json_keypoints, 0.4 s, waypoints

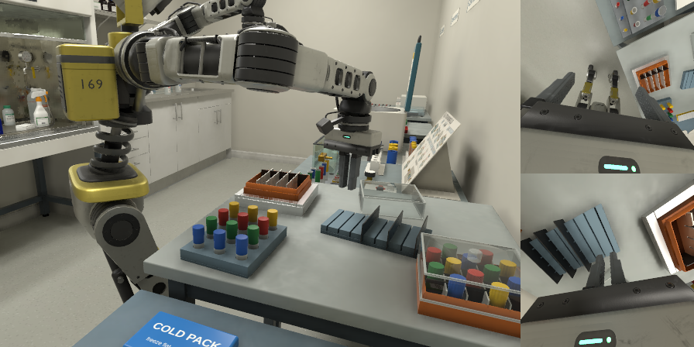R 391 -429 96, 0 0 -100, -28 96 0, 12. L 402 27 326, 0 0 -100, 0 -100 0, 110. Base. Camera -175 -983 337, 50 82 -28, 86 -51 3
{"right": {"points": [390.8, -429.4, 216.1, 395.1, -444.3, 96.0, 386.3, -413.7, 96.1]}, "left": {"points": [402.1, 26.7, 445.9, 402.1, -38.4, 325.9, 402.2, 91.6, 325.8]}, "base": [0.0, 0.0, 0.000]}

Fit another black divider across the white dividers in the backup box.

{"right": {"points": [397.2, -495.8, 194.2, 404.5, -510.2, 74.2, 390.1, -481.9, 74.2]}, "left": {"points": [402.7, 27.6, 445.9, 402.7, -37.4, 326.0, 402.8, 92.6, 325.9]}}
